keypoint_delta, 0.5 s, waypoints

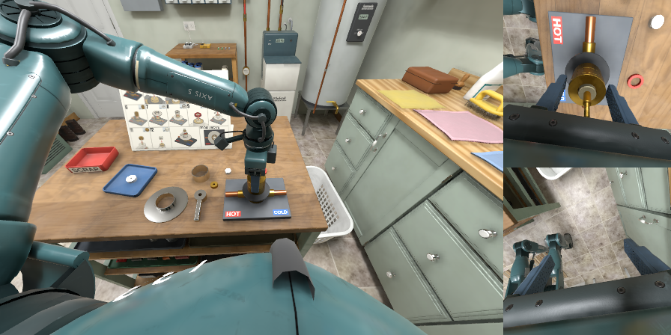R 480 214 123, 0 100 0, 99 0 -17, 110. L 14 366 313, 0 100 -1, 13 1 99, 62. Base. Head 10 46. Camera 470, 0 72 70, 100 0 0

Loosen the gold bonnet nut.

R500500500 L499500501557500465444500532 B500500500
